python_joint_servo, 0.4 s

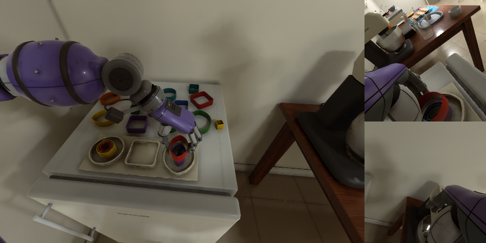R joints 149 45 -59 96 -94 115 -131, 468 -201 426, 0 0 -100, 100 0 0, 96, tips 15 -12 123, 21 106 124, 4 106 125, -13 107 122. L joints 115 73 -88 130 96 -53 -16, 395 151 66, 0 0 -100, -33 94 0, 46, tips 15 -15 125, 24 -77 125, 6 -76 125, -10 -44 55. Torso joints 369. Base. Head 26 45. Camera 177 36 401, 64 31 -70, 44 -90 0
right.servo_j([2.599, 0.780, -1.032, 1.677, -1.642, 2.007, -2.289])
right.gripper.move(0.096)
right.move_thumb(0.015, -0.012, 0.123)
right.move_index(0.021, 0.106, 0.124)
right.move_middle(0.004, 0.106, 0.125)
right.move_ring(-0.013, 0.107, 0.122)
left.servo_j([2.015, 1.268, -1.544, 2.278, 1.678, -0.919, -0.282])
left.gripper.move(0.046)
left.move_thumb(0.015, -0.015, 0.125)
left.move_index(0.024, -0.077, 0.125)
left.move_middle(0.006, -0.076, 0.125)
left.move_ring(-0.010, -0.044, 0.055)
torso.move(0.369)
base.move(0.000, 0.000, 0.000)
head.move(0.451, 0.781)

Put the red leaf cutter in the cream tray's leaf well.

left.servo_j([2.000, 1.259, -1.546, 2.261, 1.689, -0.914, -0.326])
left.gripper.move(0.031)
left.move_thumb(0.015, -0.025, 0.124)
left.move_index(0.023, -0.072, 0.125)
left.move_middle(0.006, -0.071, 0.124)
head.move(0.453, 0.781)
